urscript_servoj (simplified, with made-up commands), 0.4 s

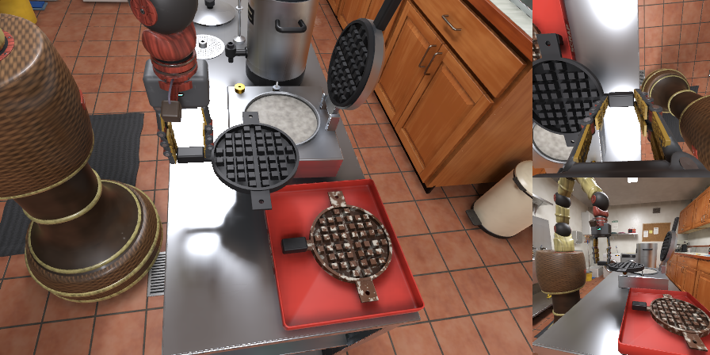R joints 47 16 29 93 0 42 -120, 416 -412 976, 0 0 -100, -96 28 0, 52. Torso joints 261. Camera 361 -826 1445, 29 51 -81, 92 -39 8
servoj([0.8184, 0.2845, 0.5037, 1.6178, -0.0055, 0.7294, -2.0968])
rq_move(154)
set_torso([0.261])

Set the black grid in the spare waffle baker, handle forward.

servoj([0.6453, 0.2817, 0.5081, 1.6197, 0.0206, 0.7131, -1.9299])
rq_move(185)
